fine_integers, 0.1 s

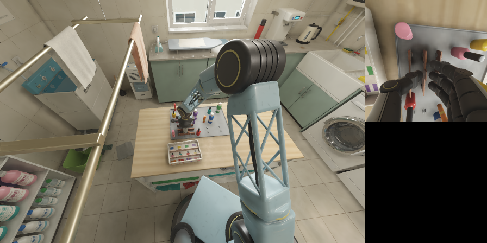R 483 509 60, 14 10 -98, 79 58 18, 12, tips 0 -19 176, 30 17 178, 0 17 178, -30 17 178. Base. Head 31 53. Camera 4 242 874, 51 31 -80, 51 -86 0
48323,50939,5978,13777,27206,2406,1242,0,-1920,17593,3034,1699,17792,0,1652,17801,-3034,1696,17784,0,0,0,5393,9296

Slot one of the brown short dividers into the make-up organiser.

48279,50917,5680,13774,27194,2440,1223,0,-1934,17588,3034,1708,17787,0,1601,17794,-3034,1705,17780,11,0,4,5368,9295
